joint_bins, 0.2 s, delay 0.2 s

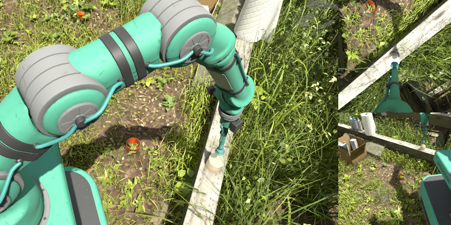R joints -12 53 10 81 -24 37 -95, 690 91 358, 11 -12 -99, 94 34 7, 40. Torso joints 221. Camera 199 -278 1257, 34 51 -79, 92 -37 15

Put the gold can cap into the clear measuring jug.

131 138 127 118 136 134 116 0 128
